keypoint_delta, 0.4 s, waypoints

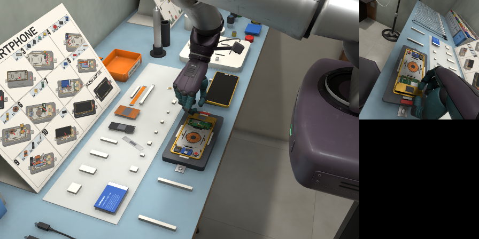R 53 638 760, 13 99 -2, -57 6 -82, 6, tips 18 32 107, 18 62 108, 6 44 74, -10 40 66, -21 39 59. Camera 674, 0 66 75, 100 -1 0

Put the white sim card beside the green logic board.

R489499551490502463478500496t500499499i500497498m500500499r500500500l500501500
